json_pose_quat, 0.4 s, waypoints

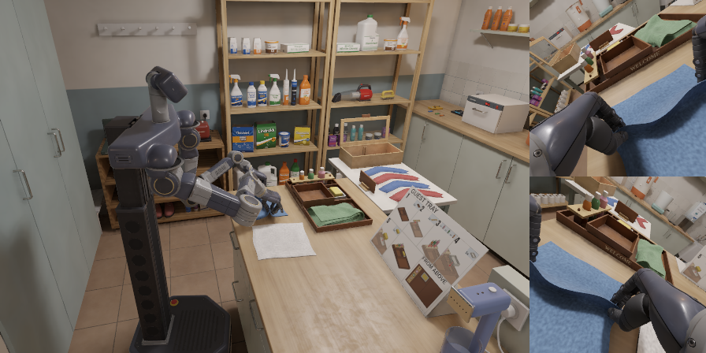R 469 157 34, 1 15 -99, 97 24 4, 1, tips 16 29 123, 21 46 124, 4 45 124, -13 47 121, -28 87 110. L 422 334 33, 8 -13 -99, -97 -25 -4, 0, tips 17 -29 124, 21 -44 124, 4 -44 124, -13 -47 122, -28 -49 109. Base. Camera 376 -1276 927, 4 89 -45, 100 -4 1
{"right": {"position": [0.469, 0.157, 0.034], "rotation": [0.042, -0.613, -0.787, -0.061], "gripper": 0.001, "thumb": [0.016, 0.029, 0.123], "index": [0.021, 0.046, 0.124], "middle": [0.004, 0.045, 0.124], "ring": [-0.013, 0.047, 0.121], "little": [-0.028, 0.087, 0.110]}, "left": {"position": [0.422, 0.334, 0.033], "rotation": [0.026, 0.789, -0.610, 0.070], "gripper": 0.000, "thumb": [0.017, -0.029, 0.124], "index": [0.021, -0.044, 0.124], "middle": [0.004, -0.044, 0.124], "ring": [-0.013, -0.047, 0.122], "little": [-0.028, -0.049, 0.109]}, "base": [0.000, 0.000, 0.000]}

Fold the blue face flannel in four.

{"right": {"position": [0.444, 0.147, 0.079], "rotation": [0.065, -0.610, -0.789, -0.031], "gripper": 0.000, "thumb": [0.020, 0.067, 0.105], "index": [0.018, 0.026, 0.113], "middle": [0.006, 0.036, 0.119], "ring": [-0.013, 0.047, 0.122], "little": [-0.028, 0.085, 0.110]}, "left": {"position": [0.395, 0.329, 0.079], "rotation": [0.056, 0.789, -0.610, 0.043], "thumb": [0.020, -0.067, 0.105], "index": [0.018, -0.025, 0.113], "middle": [0.005, -0.035, 0.118], "ring": [-0.013, -0.047, 0.121], "little": [-0.028, -0.050, 0.109]}}
